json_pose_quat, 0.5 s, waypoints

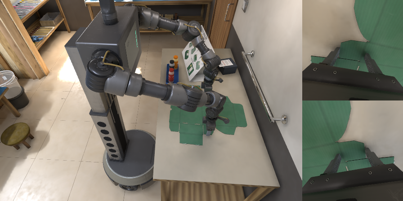R 568 -52 796, 0 7 -100, 1 -100 -7, 75. L 566 239 795, 0 -7 -100, 1 -100 7, 76. Base. Camera 367 -776 1821, -14 66 -74, 99 15 -5
{"right": {"position": [0.568, -0.052, 0.796], "rotation": [0.037, -0.999, -0.005, -0.001], "gripper": 0.075}, "left": {"position": [0.566, 0.239, 0.795], "rotation": [0.033, 0.999, 0.006, 0.001], "gripper": 0.076}, "base": [0.000, 0.000, 0.000]}

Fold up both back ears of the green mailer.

{"right": {"position": [0.561, -0.106, 0.794], "rotation": [0.043, -0.999, -0.001, 0.000], "gripper": 0.074}, "left": {"position": [0.560, 0.177, 0.795], "rotation": [0.043, 0.999, 0.005, 0.002], "gripper": 0.074}}
